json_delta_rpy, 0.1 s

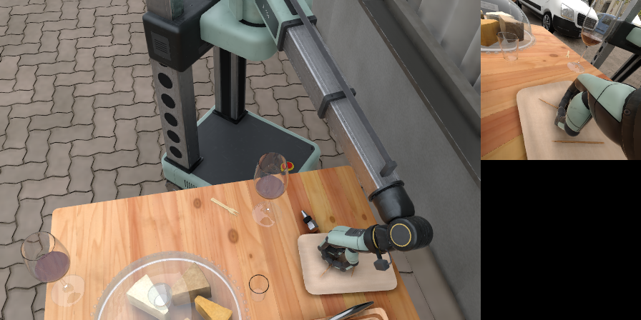R 604 -528 3, -4 -26 -97, -99 13 1, 0, tips 18 39 106, 19 51 108, 6 44 67, -10 41 59. Camera 687 -1073 1014, -34 53 -78, 83 56 1

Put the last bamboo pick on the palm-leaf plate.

{"arm": {"thumb": {"thumb_x": 0.0, "thumb_y": -2.1, "thumb_z": 1.0}, "index": {"index_x": 0.0, "index_y": 2.0, "index_z": 0.0}}}
